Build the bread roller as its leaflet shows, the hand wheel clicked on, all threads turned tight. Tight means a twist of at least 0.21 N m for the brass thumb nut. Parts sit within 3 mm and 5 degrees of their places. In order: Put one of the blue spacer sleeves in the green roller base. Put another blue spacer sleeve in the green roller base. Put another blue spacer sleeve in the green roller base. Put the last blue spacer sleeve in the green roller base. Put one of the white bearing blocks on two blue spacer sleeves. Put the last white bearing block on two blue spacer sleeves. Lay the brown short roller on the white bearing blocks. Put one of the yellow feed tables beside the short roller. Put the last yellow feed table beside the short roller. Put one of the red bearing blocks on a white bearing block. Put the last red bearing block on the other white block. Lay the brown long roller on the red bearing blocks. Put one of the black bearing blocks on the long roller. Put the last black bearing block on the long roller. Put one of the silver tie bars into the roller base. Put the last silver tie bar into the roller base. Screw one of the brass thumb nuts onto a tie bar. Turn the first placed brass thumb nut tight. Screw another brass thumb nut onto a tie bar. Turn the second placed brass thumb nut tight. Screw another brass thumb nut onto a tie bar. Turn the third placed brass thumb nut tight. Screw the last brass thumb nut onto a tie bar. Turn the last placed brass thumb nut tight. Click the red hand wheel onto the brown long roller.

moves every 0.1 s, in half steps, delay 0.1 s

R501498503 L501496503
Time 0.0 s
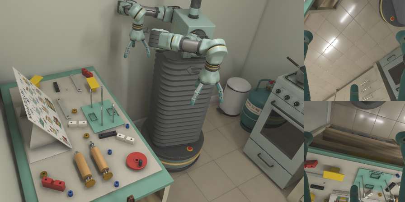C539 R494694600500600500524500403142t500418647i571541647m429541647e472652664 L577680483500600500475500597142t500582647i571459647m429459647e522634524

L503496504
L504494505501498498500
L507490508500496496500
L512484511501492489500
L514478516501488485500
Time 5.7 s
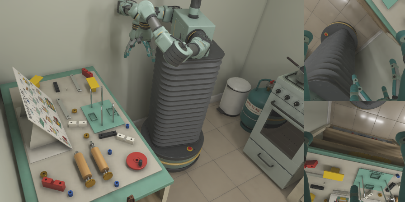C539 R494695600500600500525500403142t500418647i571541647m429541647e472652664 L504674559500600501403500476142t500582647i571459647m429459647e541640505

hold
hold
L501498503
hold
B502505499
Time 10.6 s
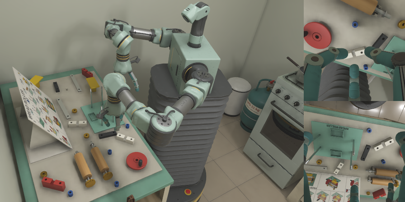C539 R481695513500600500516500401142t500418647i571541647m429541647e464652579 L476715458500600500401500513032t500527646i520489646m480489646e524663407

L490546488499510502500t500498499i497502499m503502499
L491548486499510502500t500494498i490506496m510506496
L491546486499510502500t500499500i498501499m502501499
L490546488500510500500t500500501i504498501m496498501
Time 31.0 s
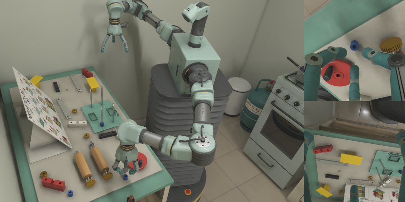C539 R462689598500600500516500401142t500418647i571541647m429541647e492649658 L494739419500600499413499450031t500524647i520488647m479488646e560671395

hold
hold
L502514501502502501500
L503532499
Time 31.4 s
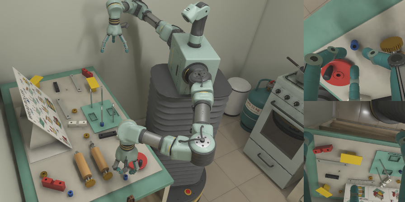C539 R462689598500600500516500401142t500418647i571541647m429541647e492649658 L494740419500600500413500451032t500524647i521488647m479488646e560671395

L501548498
L501554498
L501548498
L502538501
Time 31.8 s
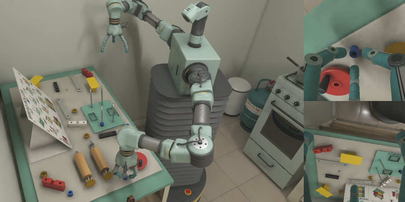C539 R462689598500600500516500401142t500418647i571541647m429541647e492649658 L494750419500600500413500451032t500524647i521488647m479488646e559674395

L502520501
hold
hold
hold
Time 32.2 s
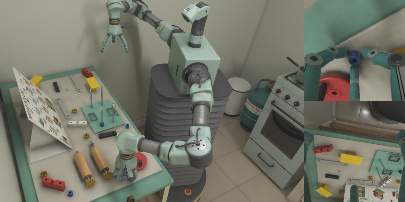C539 R462689598500600500516500401142t500418647i571541647m429541647e492649658 L494752419500600500413500451032t500524647i521488647m479488646e558675395

Lt500495500i495503500m504502500
hold
Lt500495500
Lt500495500i495503500m504502500
Lt500495500i495503500m504502500
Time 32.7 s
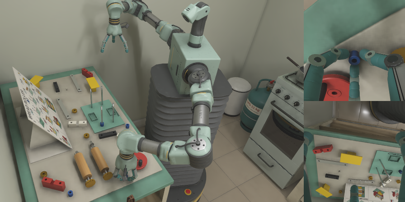C539 R462689598500600500516500401142t500418647i571541647m429541647e492649658 L494752419500600500413500451020t500518647i515491647m483490646e558675395

Lt500495500i495503500m504502500
Lt500499499i499500499m504502500
Lt500495497i493504496m505503497
Lt500490495i487508493m511507494
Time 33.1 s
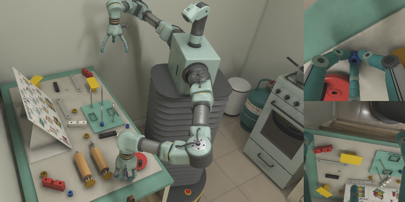C539 R462689598500600500516500401142t500418647i571541647m429541647e492649658 L494751419500600500413500451015t500515646i513492647m486492646e558675395

Li487508493
Lm510506494
hold
hold
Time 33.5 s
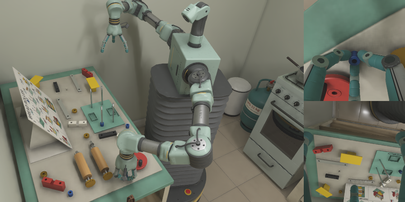C539 R462689598500600500516500401142t500418647i571541647m429541647e492649658 L494752419500600500413500451014t500515646i512492647m486492646e558675395

L502476501m510505495
L500454504
L495436522500496500500
L491434547500492500500
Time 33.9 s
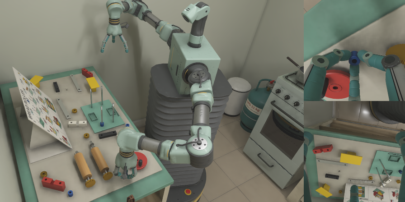C539 R462689598500600500516500401142t500418647i571541647m429541647e492649658 L493744421500600500413500450014t500515646i512492647m486492646e559674395

L483438577500488500500
L476444598500484500500
L473448612500482500500e415500521
L473450617499480497500e406498526
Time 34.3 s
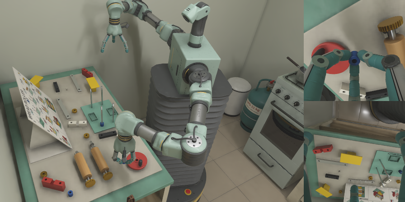C539 R462689598500600500516500401142t500418647i571541647m429541647e492649658 L489735435500600500418500443014t500515646i512492647m486492646e549673397

L473450617499480497500i489508494e397494534
L472450616500480500500
L473450614500480500500
L474450615500480500500
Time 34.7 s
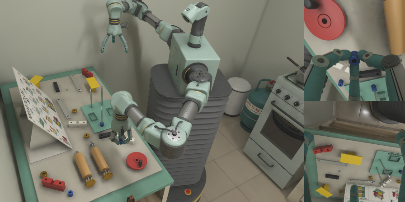C539 R462689598500600500516500401142t500418647i571541647m429541647e492649658 L484727456500600500426500433014t500515646i513493647m486492646e531672404

L474452615501480498500
L473452617500480500500
L473452614500480500500
L473450614500480500500
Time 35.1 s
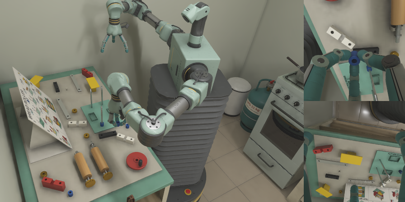C539 R462689598500600500516500401142t500418647i571541647m429541647e492649658 L478717479501600499436500423014t500515646i513493647m486492646e512670416

L473450614500480500500
L474452615500480500500
L474456611500482500500
L477464601500484500500
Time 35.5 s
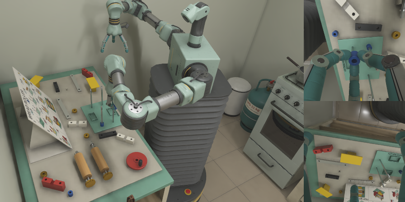C539 R462689598500600500516500401142t500418647i571541647m429541647e492649658 L473710497501600499445500417014t500515646i513493647m486492646e496666433

L485490569500488500500
L495516536
L500524509
Li489509493
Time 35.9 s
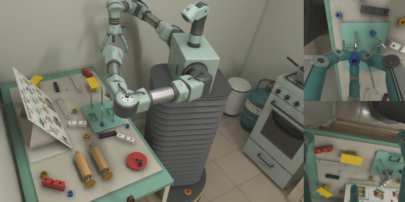C539 R462689598500600500516500401142t500418647i571541647m429541647e492649658 L471711507502600499449500414014t500515646i513493647m486492646e491667442

hold
hold
hold
hold
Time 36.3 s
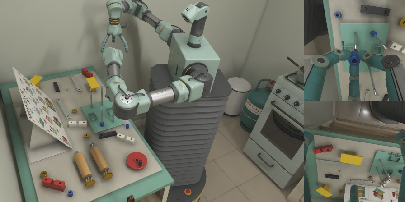C539 R462689598500600500516500401142t500418647i571541647m429541647e492649658 L471712507501600499449500414014t500515646i513493647m486492646e491667442

hold
L505498496
hold
hold
hold
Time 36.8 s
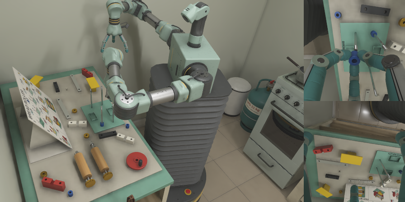C539 R462689598500600500516500401142t500418647i571541647m429541647e492649658 L471712506501600499449500414014t500515646i513493647m486492646e491667441

hold
L502500496
L500504496
L501508494498500499500
L501510494
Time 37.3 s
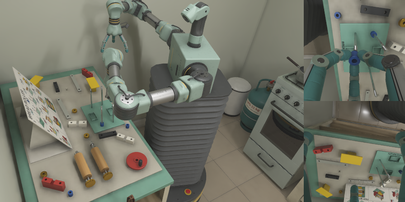C539 R462689598500600500516500401142t500418647i571541647m429541647e492649658 L471713506502600498449499414014t500515646i513493647m486492646e491668441

L501512494
L502512496
L502512496
L504512497499500502500
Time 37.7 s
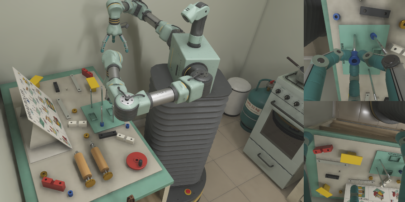C539 R462689598500600500516500401142t500418647i571541647m429541647e492649658 L471715505502600498449499414014t500515646i513493647m486492646e491669441

L504512497
L503510499
L501510498
L501510498
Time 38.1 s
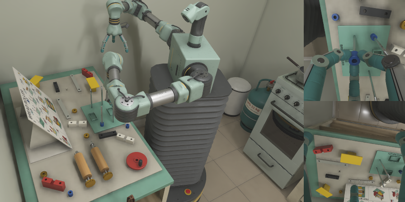C539 R462689598500600500516500401142t500418647i571541647m429541647e492649658 L471717505501600498449499414014t500515646i513493647m486492646e491671441

L504512497
L504512497
L504512497
L503512499i488508493m509506495
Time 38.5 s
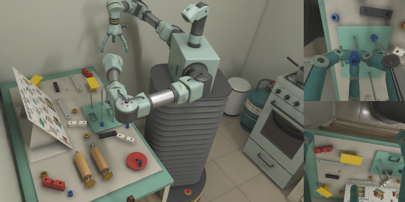C539 R462689598500600500516500401142t500418647i571541647m429541647e492649658 L471720505501600498449499414014t500515646i513493647m486492646e492672441

L503508499
L503498499t500489495i487509492m510507495
Lt500490495i489508493m509506495
hold
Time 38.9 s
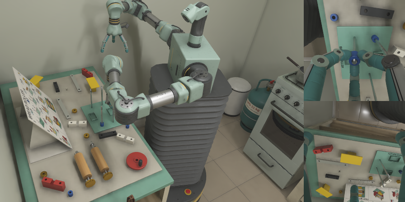C539 R462689598500600500516500401142t500418647i571541647m429541647e492649658 L471720505501600498449499414014t500515646i513493646m486492646e492673441

hold
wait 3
L501498498
L499498497
hold
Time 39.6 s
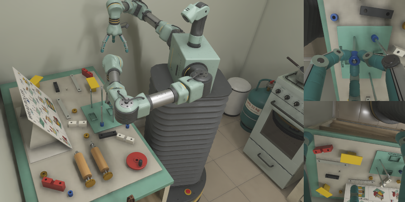C539 R462689598500600500516500401142t500418647i571541647m429541647e492649658 L470720505501600498449499414014t500515646i513493646m486492646e492673441

L504498497
hold
L505498498
L504498500
